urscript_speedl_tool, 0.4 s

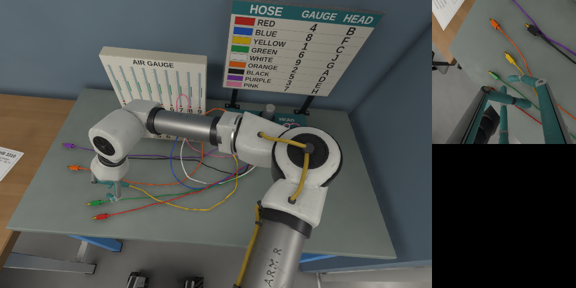R -290 638 230, -38 92 -7, 91 39 16, 44, tips 0 53 154, 13 7 199, -14 7 199. Base. Camera 692, 5 84 54, 100 -6 0

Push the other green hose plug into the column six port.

speedl(in_tool([-0.025, -0.025, 0.055, 0.00, 0.00, 0.00]), a=5)
rq_move(192)
set_thumb([0.000, 0.000, 0.000])
set_index([0.000, 0.000, 0.000])
set_middle([0.000, 0.000, 0.000])
set_base([0.000, 0.000, 0.000])
